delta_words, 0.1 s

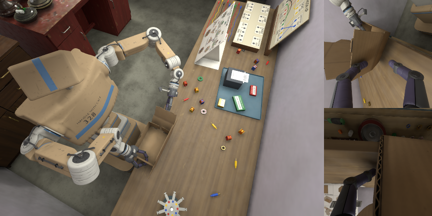R -122 966 123, 59 76 -27, 41 1 91, 3, tips 0 -10 144, 0 9 145. L 7 894 409, -26 48 -84, -12 85 52, 50, tips 0 34 146, 0 -32 147. Base. Camera 1785, -2 90 44, 100 3 0

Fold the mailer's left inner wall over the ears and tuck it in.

R down 6 tipnear 1 tipright 1 close 3t500519489i500471483 L left 4 up 23 near 32 tipaway 7 cw 11 tipright 14 open 3t500500500i500497500 B500500500
